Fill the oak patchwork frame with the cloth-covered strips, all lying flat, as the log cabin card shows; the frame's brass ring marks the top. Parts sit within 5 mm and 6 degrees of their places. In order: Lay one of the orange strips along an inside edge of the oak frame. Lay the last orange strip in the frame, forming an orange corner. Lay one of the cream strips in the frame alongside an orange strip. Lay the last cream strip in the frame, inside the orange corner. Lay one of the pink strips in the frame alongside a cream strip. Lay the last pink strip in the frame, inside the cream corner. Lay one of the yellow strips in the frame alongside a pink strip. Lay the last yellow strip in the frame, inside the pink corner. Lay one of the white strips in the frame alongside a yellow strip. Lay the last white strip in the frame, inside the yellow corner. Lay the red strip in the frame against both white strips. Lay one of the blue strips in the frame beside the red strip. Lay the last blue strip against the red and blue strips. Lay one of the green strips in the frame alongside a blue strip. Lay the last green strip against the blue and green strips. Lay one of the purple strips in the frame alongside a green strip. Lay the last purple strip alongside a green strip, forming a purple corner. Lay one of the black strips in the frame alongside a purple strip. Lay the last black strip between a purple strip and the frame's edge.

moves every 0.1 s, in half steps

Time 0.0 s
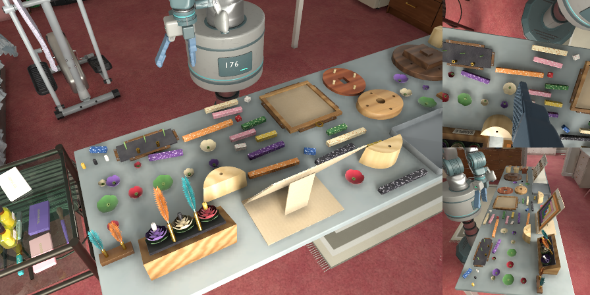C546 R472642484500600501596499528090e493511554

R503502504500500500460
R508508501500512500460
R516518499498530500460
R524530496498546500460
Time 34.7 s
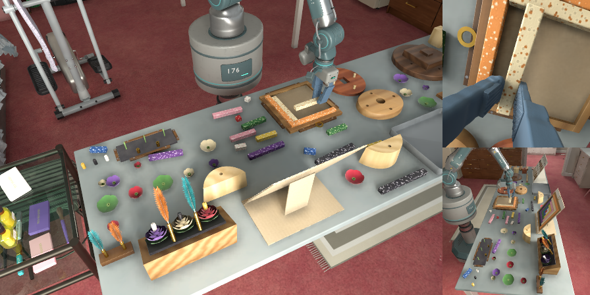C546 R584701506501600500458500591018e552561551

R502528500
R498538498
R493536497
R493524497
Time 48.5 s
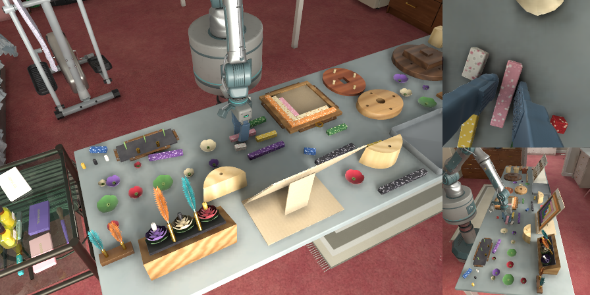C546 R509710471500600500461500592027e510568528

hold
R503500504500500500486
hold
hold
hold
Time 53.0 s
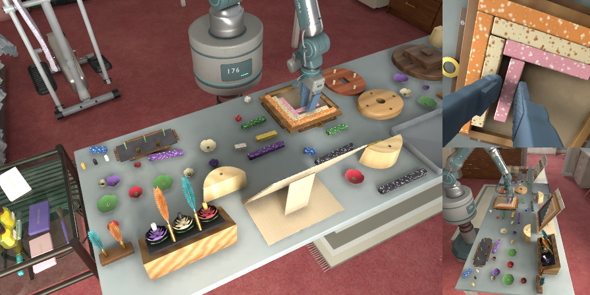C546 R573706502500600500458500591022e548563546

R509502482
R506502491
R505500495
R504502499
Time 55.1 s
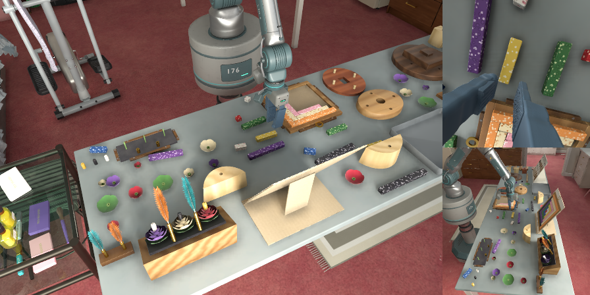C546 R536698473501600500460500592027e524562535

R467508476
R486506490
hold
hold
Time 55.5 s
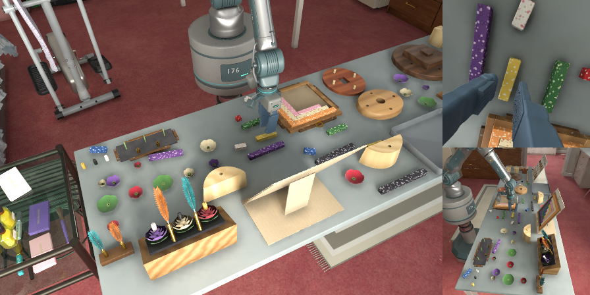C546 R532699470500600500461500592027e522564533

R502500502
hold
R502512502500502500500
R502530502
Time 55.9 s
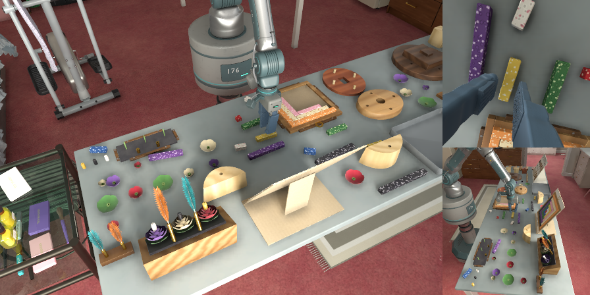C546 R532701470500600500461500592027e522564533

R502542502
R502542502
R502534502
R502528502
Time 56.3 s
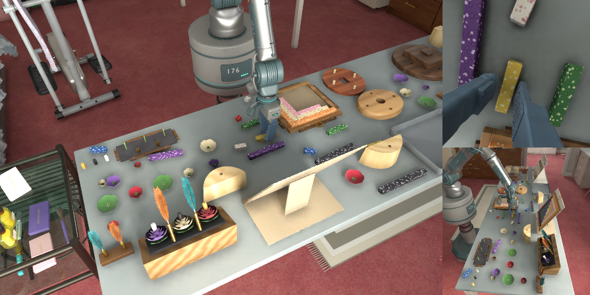C546 R532708470500600500462500592027e523569529

R502518502498500500485
R503510504
hold
hold
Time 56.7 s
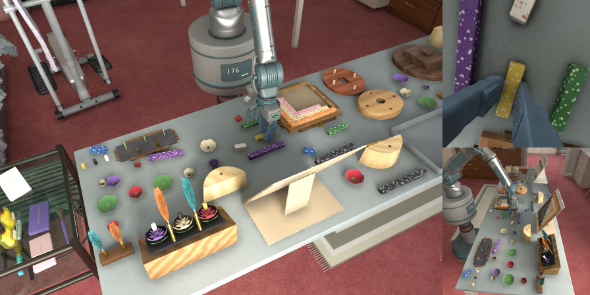C546 R532710470500600499462501592018e523570528

hold
hold
R505486505500506500500
R510462512500512500500
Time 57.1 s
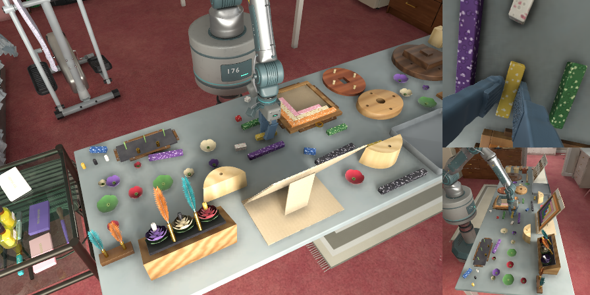C546 R533708470500600499464501593018e523569529

R524446530500526500500
R540450552502546500500
R553460566502560500500
R555470567502564500500
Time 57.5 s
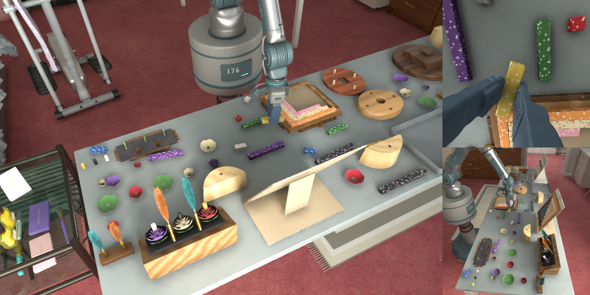C546 R541698481500600499498501600018e526560538

R553480568502564500500
R553492568502562500500
R555498569502562500500
R555502569502564498500
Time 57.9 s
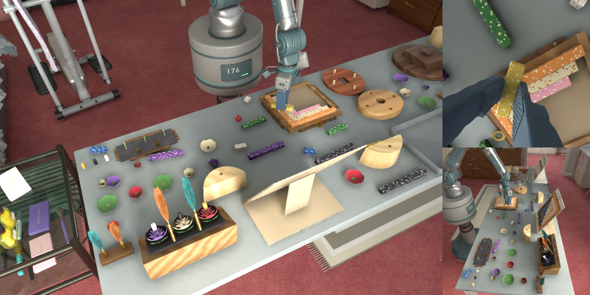C546 R550696493499600500537501593018e532555546

R553506570502564498500
R553512568500564498500
R553518566502562500500
R550522564502560500500
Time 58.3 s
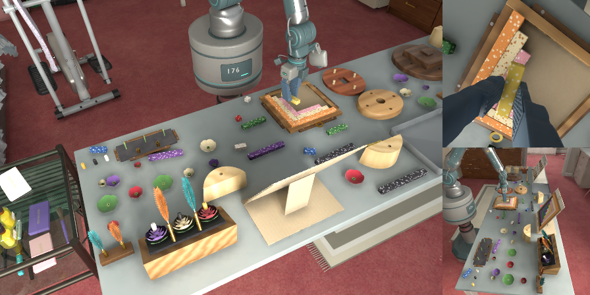C546 R562698508499600500578501562018e539554552

R542520553502550498500
R532514539500536498500
R518508523500520500500
R508506511500508500500
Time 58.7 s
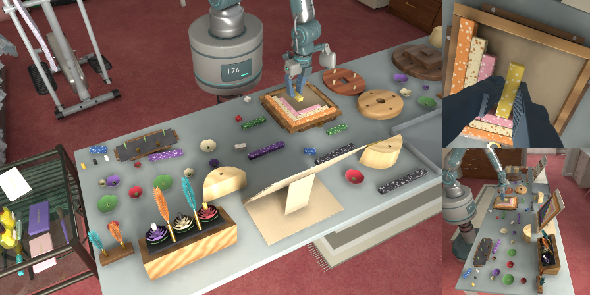C546 R567701515499600500590501543018e544555554

hold
hold
hold
R511514482
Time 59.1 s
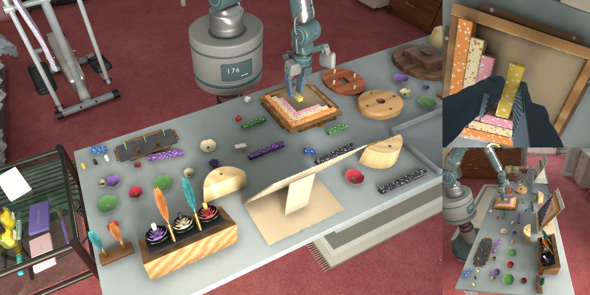C546 R567701515500600500590500543018e544555554

R518526464
R516536467
R511536482500500500500
R505526495
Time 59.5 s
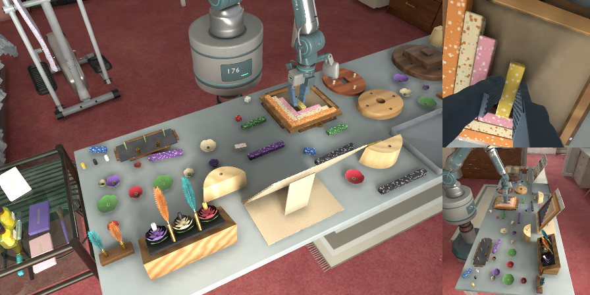C546 R570708509500600500590500543018e547561548

R502512500500500500510
R502504502500500500504
hold
hold
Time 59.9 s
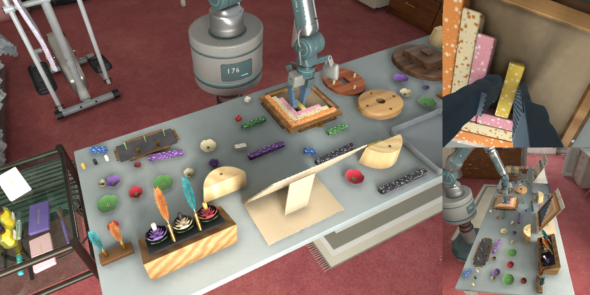C546 R570709509500600501590500543022e548562547

R500500502
R500492502
R498486500
R489488496
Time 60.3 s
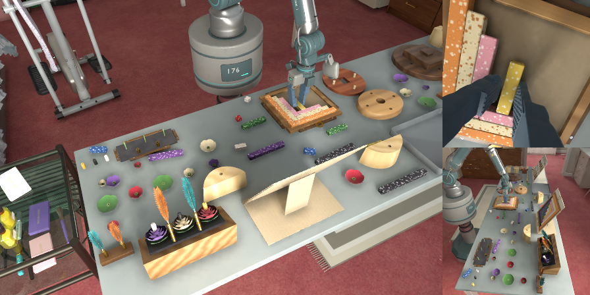C546 R569706509500600500590500543022e547561548

R478496492
R476502490
R482502493
R491502496
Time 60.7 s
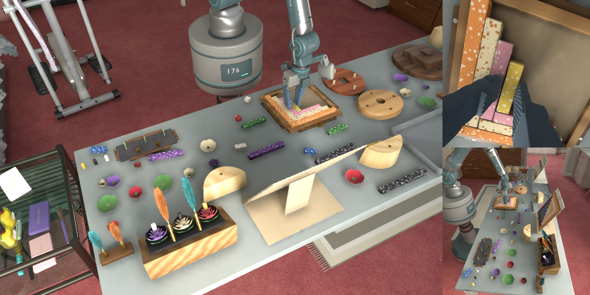C546 R565706507500600501590500543022e544560547

hold
R500502500
hold
hold
R507502505
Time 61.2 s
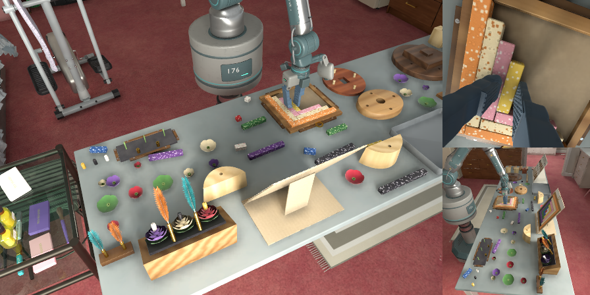C546 R564706506500600501590500543022e544560547

R511498506498500500500
R511486506
R510470500500504500505
R527462479500520498500
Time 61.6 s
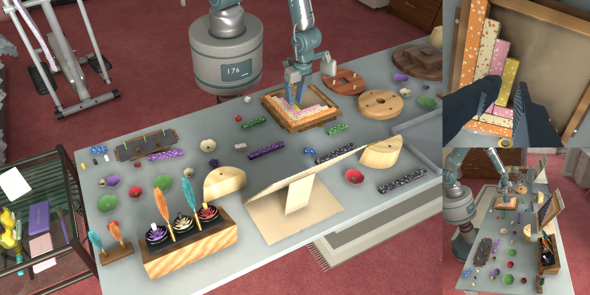C546 R566702506500600500592500540022e543558549

R548462453502538498500
R567472433502554498500
R577480423501562496500
R581486420501564494500
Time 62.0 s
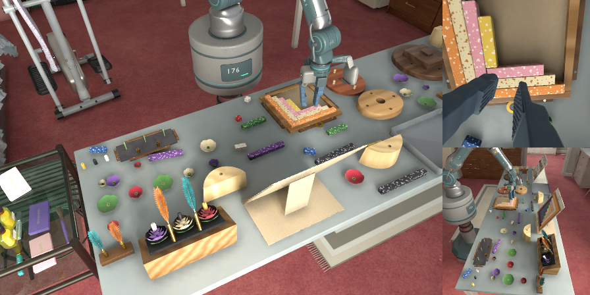C546 R578696494502600500600498508027e546561547

R581488418499564494500
R581490418497566494500
R583492418497566494500
R582492416497566492500
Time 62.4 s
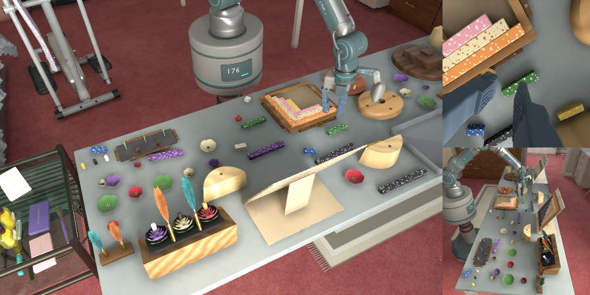C546 R598693475505600498589495455027e553572540

R580492416497566492500
R580490416495566495500
R579492418493564497500
R575494423493558497500
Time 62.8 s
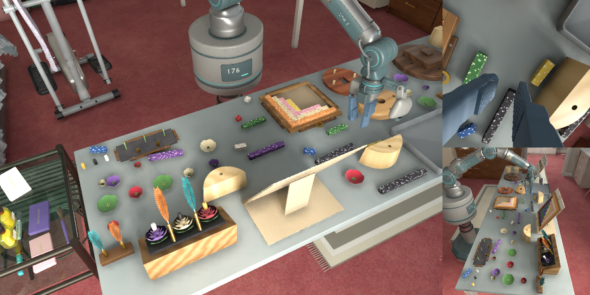C546 R614691457505600493559491419027e561588534

R565496431495552497500
R549498448495540497500
R534500465495526497500
R519500482496512499500
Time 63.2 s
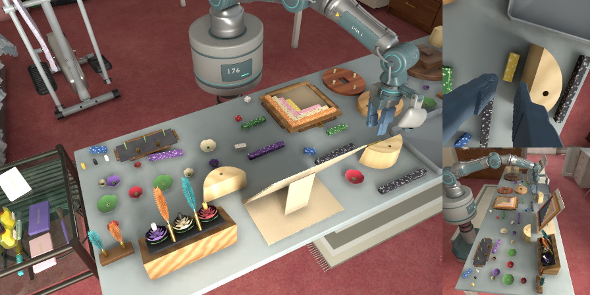C546 R623690448504599489536489407027e566607529

hold
hold
hold
R504514499
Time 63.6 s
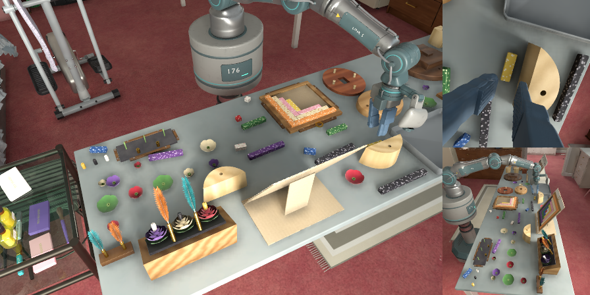C546 R623691447504599489535488407027e567608529

R504526499
R502534500
R502534500
R502534500
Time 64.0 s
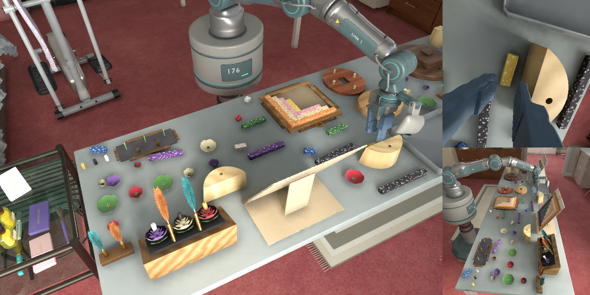C546 R623697447504599489536488407027e567611529

R504534499
R504532499
R502534500
R502534500
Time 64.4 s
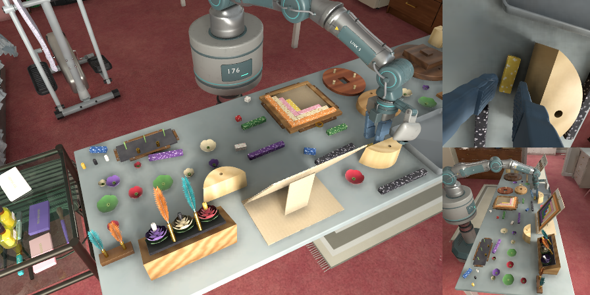C546 R623703447504599489536488407027e568615528

R502534500
R502532500
R502528500500498500485
R504518499
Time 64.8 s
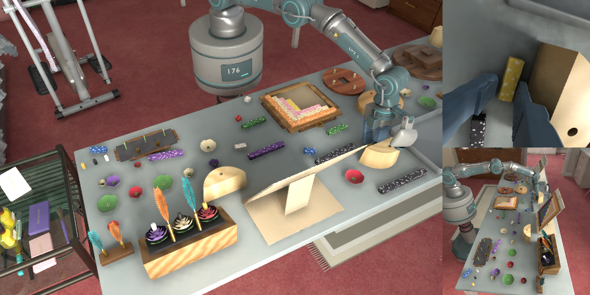C546 R623709447504599489536488407027e568619527

hold
hold
R502496500
R502470500
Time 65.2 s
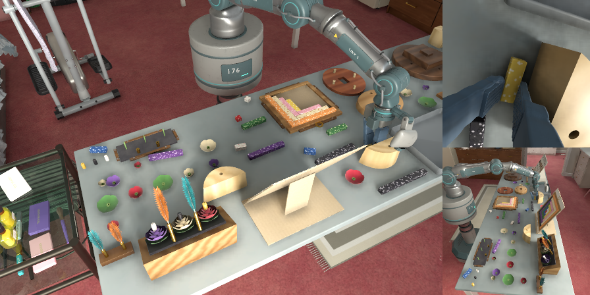C546 R623709447504599489536488408018e568620527

R502440500
R501410504500498500500
R498404511500490500500
R486432525500468502500
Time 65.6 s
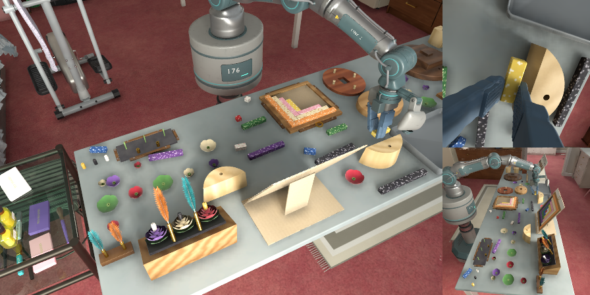C546 R622691448506599489541487410018e566608529

R477474539502448502500
R470500546502438502500
R470506548503436504500
R469508550503436504500
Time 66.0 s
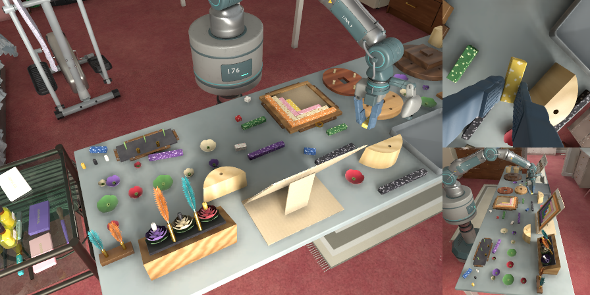C546 R616691458508599493577489437018e562592533

R468508549503436504500
R468506549503436504500
R468506549503434504500
R471508550503434504500
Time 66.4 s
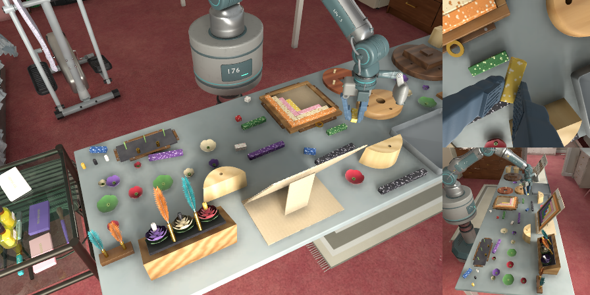C546 R609692468509600498597491479018e558582536

R470508548501436504500
R468508549501436504500
R468506549501436504500
R468508549501436504500
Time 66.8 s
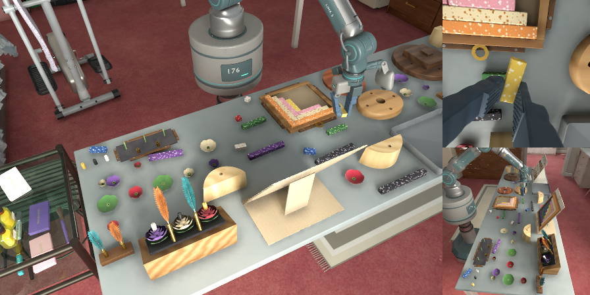C546 R601693477507600502596493526018e555575539

R468508549499434504500
R469508550499434504500
R468506549499436504500
R468506547499436504500
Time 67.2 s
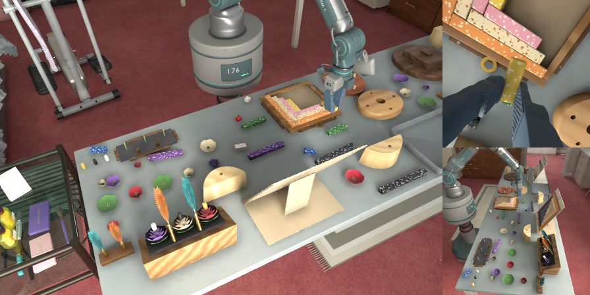C546 R594694487504600503574495567018e553569543

R468508547499436504500
R468508549498436502500
R468508549498436502500
R468510549498436502500
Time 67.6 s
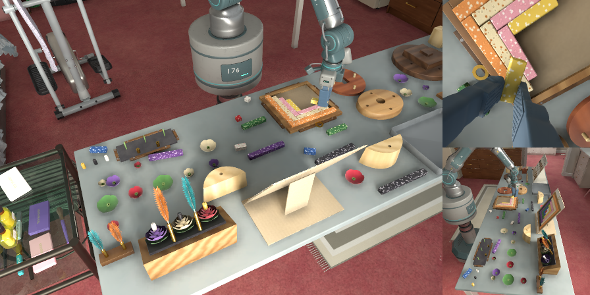C546 R587696497502600502535497594018e551564548

R468512547498436502500
R468516547498434502500
R470516548498436502500
R470516548498436502500
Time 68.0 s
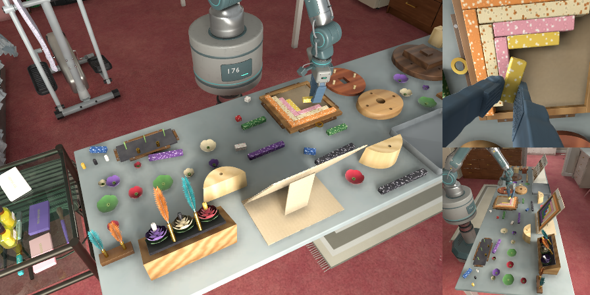C546 R580699506500600501488499599018e549560551

R471514544498440500500
R478512535498452500500
R484510525498468500500
R495506515500484502500
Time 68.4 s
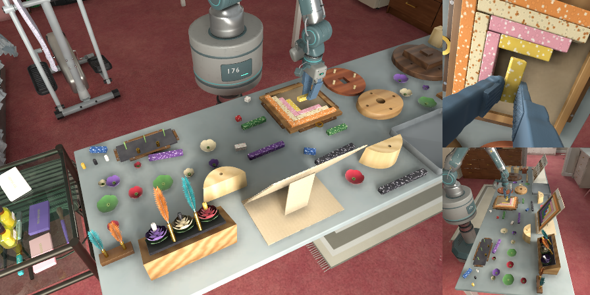C546 R575701513500600500458500591018e548557554

R499502506
hold
R500502502500500500500
hold
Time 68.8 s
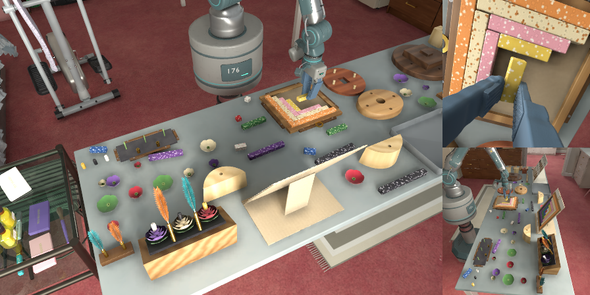C546 R575701513500600500457500590018e548557554

hold
R504516501
R506530501
R502540500
